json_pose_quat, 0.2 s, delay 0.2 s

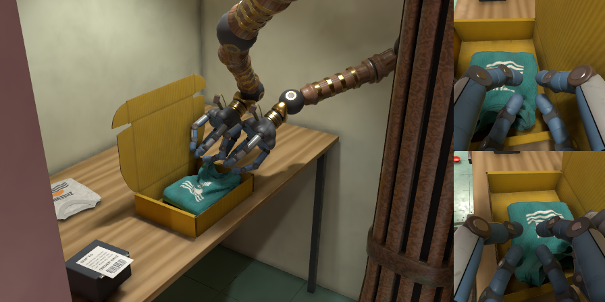R 509 51 126, 15 85 -51, 76 -42 -49, 32, tips 0 -26 179, 26 0 179, 0 26 179, -26 0 179. L 627 67 126, 2 85 -53, 64 39 66, 32, tips 0 26 179, 26 0 178, 0 -26 178, -26 0 179. Base. Camera -461 1039 829, 64 -64 -43, -71 -70 -1
{"right": {"position": [0.509, 0.051, 0.126], "rotation": [0.418, -0.800, -0.336, -0.270], "gripper": 0.032, "thumb": [0.000, -0.026, 0.179], "index": [0.026, 0.000, 0.179], "middle": [0.000, 0.026, 0.179], "ring": [-0.026, 0.000, 0.179]}, "left": {"position": [0.627, 0.067, 0.126], "rotation": [0.158, -0.303, -0.819, -0.461], "gripper": 0.032, "thumb": [0.000, 0.026, 0.179], "index": [0.026, 0.000, 0.178], "middle": [0.000, -0.026, 0.178], "ring": [-0.026, 0.000, 0.179]}, "base": [0.000, 0.000, 0.000]}

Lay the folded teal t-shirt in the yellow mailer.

{"right": {"position": [0.506, 0.047, 0.134], "rotation": [0.387, -0.814, -0.350, -0.255], "ring": [-0.027, 0.000, 0.179]}, "left": {"position": [0.623, 0.075, 0.150], "rotation": [0.144, -0.303, -0.837, -0.432], "gripper": 0.033}}
